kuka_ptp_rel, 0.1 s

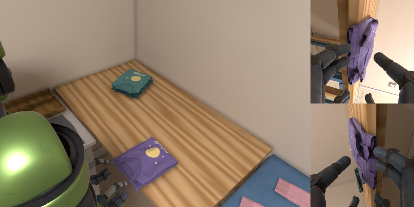R joints -87 -35 110 -119 -90 -72, 320 -58 27, 97 10 -21, -21 0 -98, 36, tips 0 -27 146, 12 26 147, -12 26 147. L joints -86 -36 111 -119 -89 -71, 321 65 26, 97 -11 -21, 21 1 98, 36, tips 0 27 146, 12 -26 147, -12 -26 147. Torso joints 512. Base. Camera 71 -471 819, 53 57 -63, 76 -65 5

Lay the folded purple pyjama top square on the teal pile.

R: PTP_REL {A1 0.43, A2 0.02, A3 0.13, A4 0.41, A5 0.46, A6 0.30}
R: GRIP(40.1)
R: SET_thumb({thumb_x 0.0, thumb_y -0.9, thumb_z 0.0})
R: SET_index({index_x 0.0, index_y 1.4, index_z 0.0})
R: SET_middle({middle_x 0.0, middle_y 1.4, middle_z 0.0})
L: PTP_REL {A1 0.50, A2 -0.04, A3 0.06, A4 0.22, A5 0.54, A6 0.21}
L: GRIP(39.9)
L: SET_thumb({thumb_x 0.0, thumb_y 1.0, thumb_z 0.0})
L: SET_index({index_x 0.0, index_y -1.4, index_z 0.0})
L: SET_middle({middle_x 0.0, middle_y -1.6, middle_z 0.1})
